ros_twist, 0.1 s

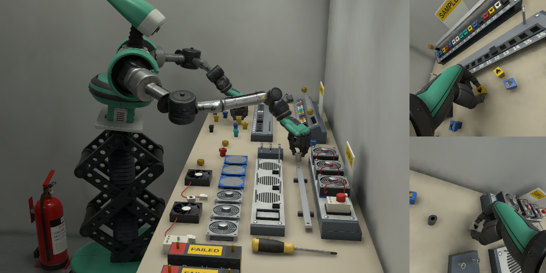R 638 -441 894, 1 0 -100, 76 -65 1, 8, tips 15 30 124, 15 62 125, 7 44 71, -10 40 63, -21 40 57. L 494 36 894, 0 0 -100, -100 2 0, 8, tips 15 -30 124, 15 -62 125, 7 -44 71, -10 -40 63, -21 -40 56. Base. Camera 157 -2104 1509, 8 95 -31, 100 -9 -1

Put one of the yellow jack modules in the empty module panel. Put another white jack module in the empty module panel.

right_twist: {linear: {x: -0.004, y: 0.010, z: 0.060}, angular: {x: 0.00, y: 0.00, z: 0.00}}
right_gripper: {position: 0.000}
right_thumb: {thumb_x: 0.000, thumb_y: 0.000, thumb_z: 0.000}
right_index: {index_x: 0.000, index_y: 0.000, index_z: 0.000}
right_middle: {middle_x: 0.000, middle_y: 0.000, middle_z: 0.000}
right_ring: {ring_x: 0.000, ring_y: 0.000, ring_z: 0.000}
right_little: {little_x: 0.000, little_y: -0.005, little_z: -0.012}
left_twist: {linear: {x: 0.008, y: 0.009, z: 0.056}, angular: {x: 0.00, y: 0.00, z: 0.00}}
left_gripper: {position: 0.000}
left_thumb: {thumb_x: 0.000, thumb_y: 0.000, thumb_z: 0.000}
left_index: {index_x: 0.000, index_y: 0.000, index_z: 0.000}
left_middle: {middle_x: 0.000, middle_y: 0.000, middle_z: 0.000}
left_ring: {ring_x: 0.000, ring_y: 0.000, ring_z: 0.000}
left_little: {little_x: -0.004, little_y: 0.005, little_z: -0.012}
cmd_vel: {linear: {x: 0.000, y: 0.000}, angular: {z: 0.00}}
